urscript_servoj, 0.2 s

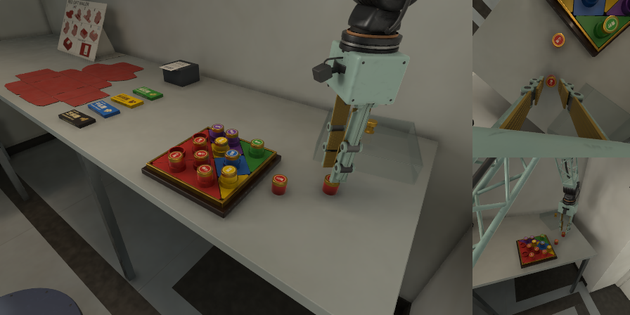R joints 43 54 80 0 46 7, 704 -632 895, 0 -1 -100, 76 65 0, 42. Torso joints 155. Base. Camera 203 -744 1236, 65 50 -57, 61 -79 1
servoj([0.7520, 0.9440, 1.3940, -0.0058, 0.7987, 0.1202])
rq_move(194)
set_torso([0.155])
set_base([0.000, 0.000, 0.0000])

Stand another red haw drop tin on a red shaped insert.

servoj([0.7517, 0.9573, 1.3870, -0.0070, 0.7918, 0.1214])
set_base([0.000, 0.000, 0.0003])
